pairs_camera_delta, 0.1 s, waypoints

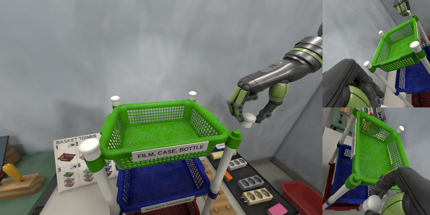R 225 24 278, 1 89 45, -96 -12 27, 24, tips 16 25 124, 24 64 125, 6 65 125, -10 43 56, -22 42 51. L -335 9 184, 25 77 58, -75 53 -38, 0, tips 21 -44 80, 18 -47 124, 6 -44 74, -10 -40 66, -22 -39 59. Base. Head -6 26. Camera 724, 0 -90 -44

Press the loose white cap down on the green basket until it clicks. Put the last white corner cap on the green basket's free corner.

R: position x=-29 y=-9 z=-31 rotation rx=-0.3 ry=-1.7 rz=-1.0 grip=-15 thumb thumb_x=+1 thumb_y=+19 thumb_z=-5 index index_x=-1 index_y=-7 index_z=-2 middle middle_x=+0 middle_y=-10 middle_z=-4 ring ring_x=+0 ring_y=+0 ring_z=+0 little little_x=+1 little_y=-1 little_z=+1 | L: position x=-25 y=+5 z=-13 rotation rx=-0.3 ry=+0.2 rz=+0.4 thumb thumb_x=+1 thumb_y=-1 thumb_z=+0 index index_x=+0 index_y=+0 index_z=+0 middle middle_x=+0 middle_y=+0 middle_z=+0 ring ring_x=+0 ring_y=+0 ring_z=+0 little little_x=+0 little_y=+0 little_z=+0 | base forward=+0 left=+1 turn_left=+0.0 | head pan=+0.0 tilt=+0.3
